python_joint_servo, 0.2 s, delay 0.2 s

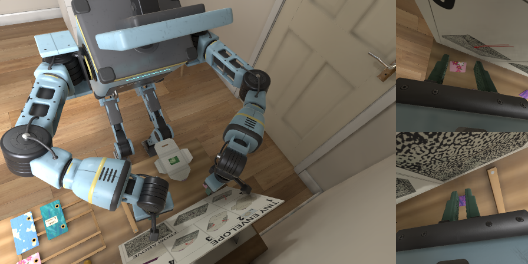R joints 137 29 -107 83 -79 79 -118, 601 -171 34, 1 0 -100, -18 -98 0, 14. L joints 131 13 -98 69 -82 85 -116, 616 63 37, 0 -1 -100, 16 -99 1, 50. Torso joints 265. Base. Camera 773 -260 839, -40 40 -83, 50 85 17
right.servo_j([2.388, 0.513, -1.871, 1.454, -1.379, 1.386, -2.063])
right.gripper.move(0.014)
left.servo_j([2.285, 0.232, -1.717, 1.205, -1.432, 1.480, -2.023])
left.gripper.move(0.050)
torso.move(0.265)
base.move(0.000, 0.000, 0.000)

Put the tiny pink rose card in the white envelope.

left.servo_j([2.270, 0.240, -1.723, 1.211, -1.443, 1.465, -2.016])
left.gripper.move(0.014)
